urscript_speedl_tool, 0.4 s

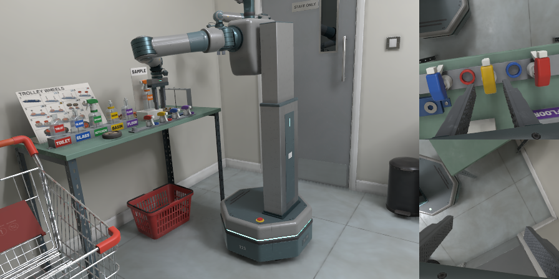R 85 5 2429, 0 100 0, -24 0 97, 125. L -311 279 1837, 0 100 0, -61 0 -79, 48. Base. Camera 1222, -2 26 96, 100 8 0

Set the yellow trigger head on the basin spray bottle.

speedl(in_tool([0.000, 0.000, 0.000, 0.00, 0.00, 0.00]), a=5) # right
rq_move(5) # right
speedl(in_tool([0.000, 0.000, 0.076, 0.00, 0.00, 0.00]), a=5) # left
rq_move(179) # left
set_base([0.000, 0.000, 0.000])
